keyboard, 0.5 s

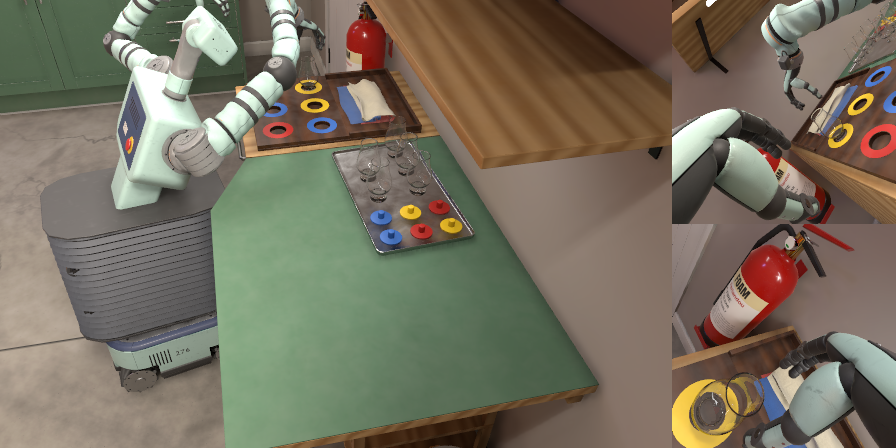R -92 780 1769, 0 100 0, 84 0 55, 66, tips 13 0 104, 18 79 106, 3 78 105. L -394 721 1889, 41 91 -9, -88 42 20, 52, tips 13 -7 105, 18 -71 106, 4 -72 106. Base. Camera 943, 0 65 76, 100 0 0

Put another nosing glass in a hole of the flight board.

R> d34 r8 s92 x1
